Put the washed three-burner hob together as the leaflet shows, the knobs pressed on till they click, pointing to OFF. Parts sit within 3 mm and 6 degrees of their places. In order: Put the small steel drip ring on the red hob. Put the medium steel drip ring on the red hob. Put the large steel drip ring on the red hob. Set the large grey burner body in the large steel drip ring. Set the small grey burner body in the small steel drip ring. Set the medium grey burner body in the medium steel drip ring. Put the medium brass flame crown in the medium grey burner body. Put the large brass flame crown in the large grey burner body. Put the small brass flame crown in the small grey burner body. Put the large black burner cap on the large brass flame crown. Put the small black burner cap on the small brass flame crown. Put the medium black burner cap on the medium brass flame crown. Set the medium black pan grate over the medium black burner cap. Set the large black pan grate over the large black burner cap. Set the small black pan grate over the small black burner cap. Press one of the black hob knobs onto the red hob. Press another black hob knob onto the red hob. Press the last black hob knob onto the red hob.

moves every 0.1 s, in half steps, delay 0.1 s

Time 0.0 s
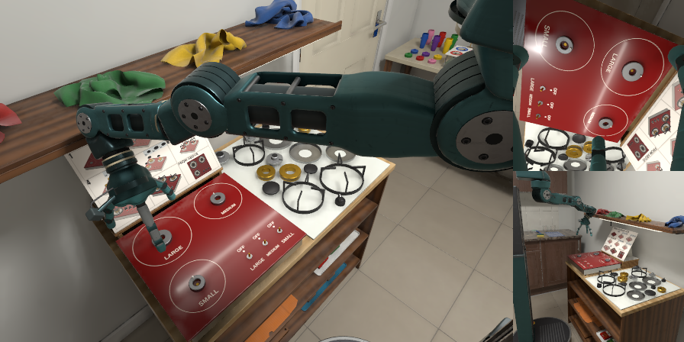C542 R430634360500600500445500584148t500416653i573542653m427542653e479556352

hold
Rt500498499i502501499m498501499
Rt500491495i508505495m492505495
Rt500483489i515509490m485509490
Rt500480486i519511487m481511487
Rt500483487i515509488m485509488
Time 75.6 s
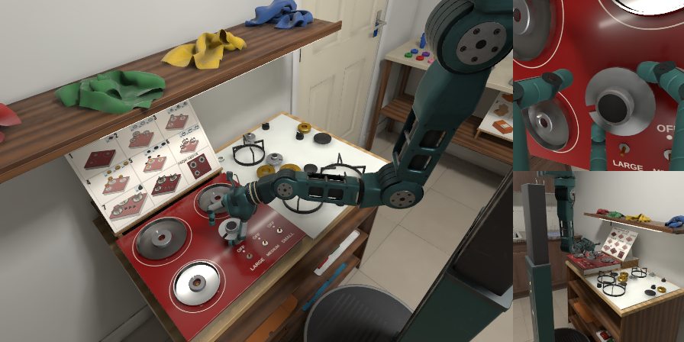C542 R466678388451587501587549498079t500462651i546526652m455526652e575630376

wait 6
R502500499
R502504496500502500500
R501508494
R499510496500502500500
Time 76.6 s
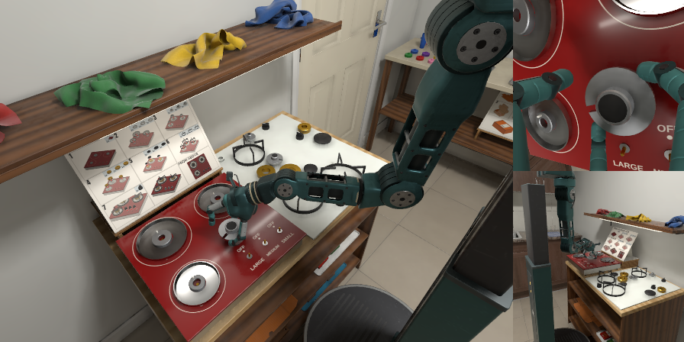C542 R467678387451587502587549497079t500462651i546526652m455526652e575630376

R499510498
R500512500
R500512500
R500510500
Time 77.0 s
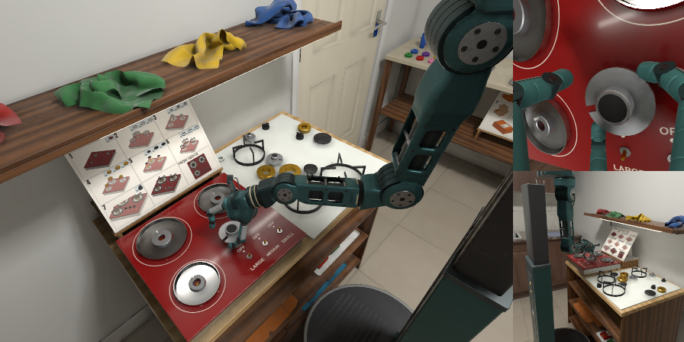C542 R466681387451587502587549496079t500462651i546526652m455526652e575630376

R500510500
R500508500
hold
hold
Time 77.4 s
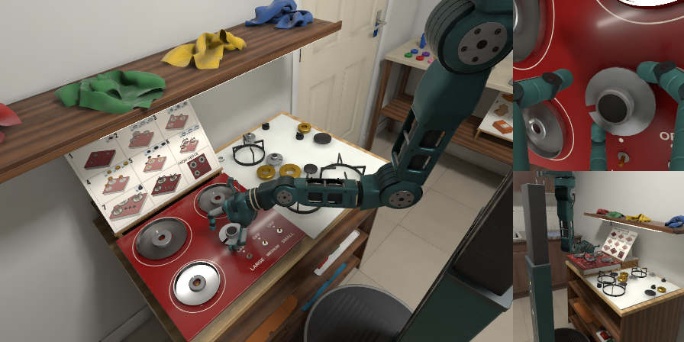C542 R466683387451587502587549496079t500462651i546526652m455526652e574630376

R503500500
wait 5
Rt500495501i489493499m511494499
Rt500486502i498499500m501499500
Rt500481501i504502500m495503500
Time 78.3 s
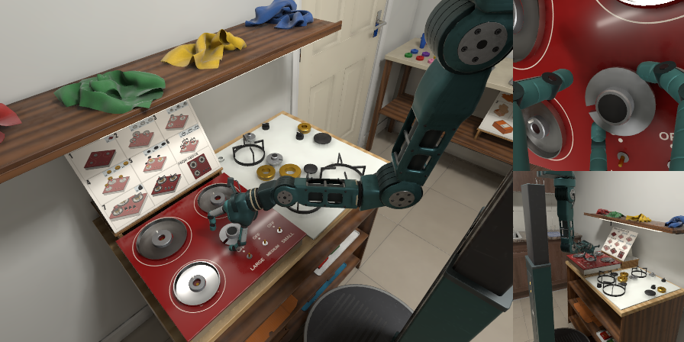C542 R466683387451587502587549496081t500459651i546526653m455526652e575630376

Ri505503500m495503500
Rt500492500i505503500m495503500
Rm497502500
Ri501501500m499501500
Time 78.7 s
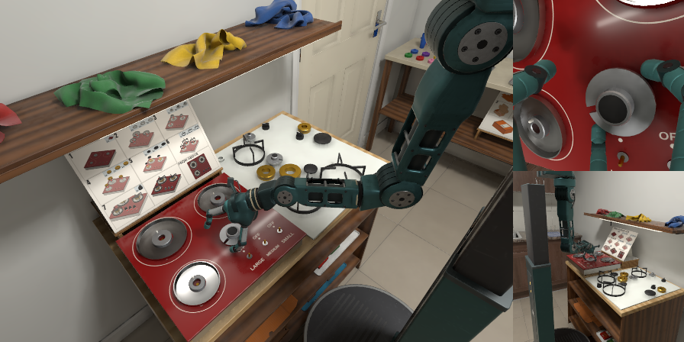C542 R466683387451587502587549496100t500442652i550529653m449529653e575630376

hold
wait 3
R500486500
R501470502500500497500
R501458502502498496500
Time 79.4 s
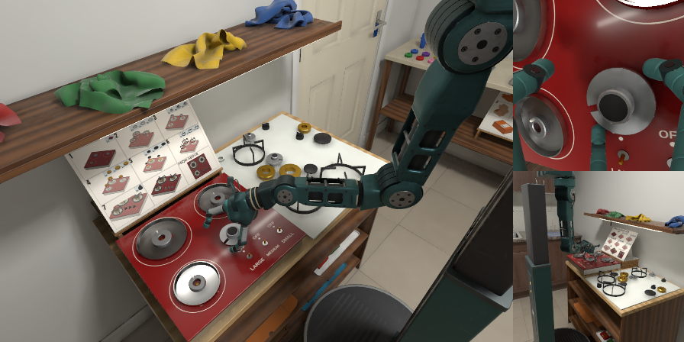C542 R467680387451587502587549497101t500441653i551529653m449530653e575630376

R500456500504494492500
R497464500506488485500
R496474501508482478500
R497478500510478474500
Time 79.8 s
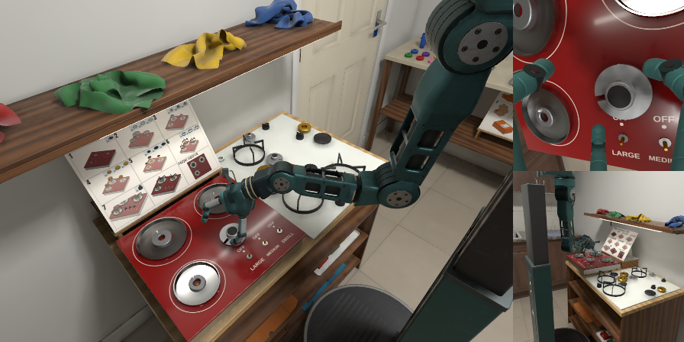C542 R467672387462593502592538508101t500441653i551529653m449530653e571630376

R500476500511474475500
R506474501509472477500
R508476501511472478500
R508478501509472480500
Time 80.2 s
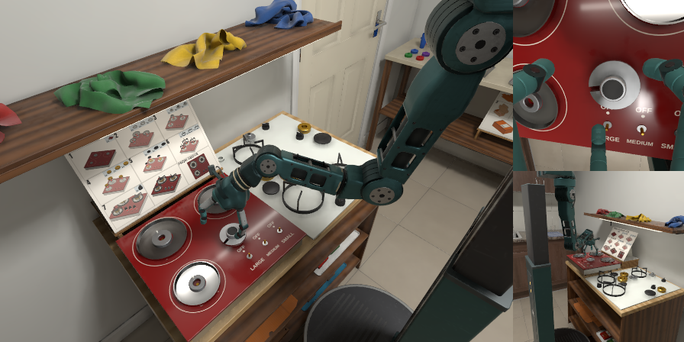C542 R468668387477597504594521528101t500441653i551529653m449530653e563628378

R510484502509470480500
R508488504509470482500
R508494504509468482500
R508498504507468484500
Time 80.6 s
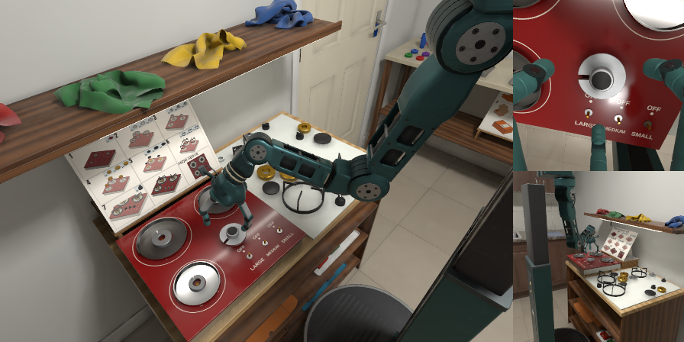C542 R470666388489599506587507549101t500441653i551529653m449530653e556626380

R507500505507468486500
R507504505505468488500
R505506503504466489500
R504510502502464490500
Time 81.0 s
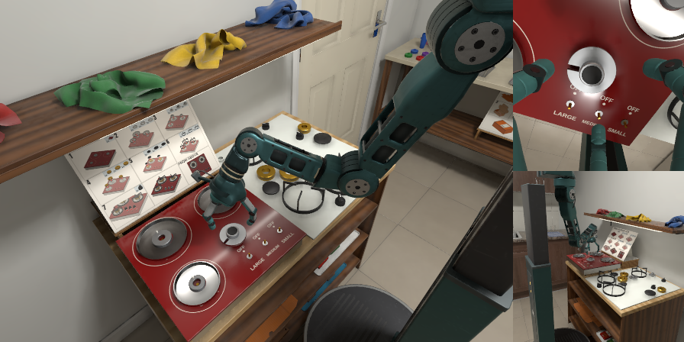C542 R472666389495600508573498569101t500441653i551529653m449530653e550625382

R503514500502464490500
R503518500501466492500
R502520499498466494500
R500518497496464495500
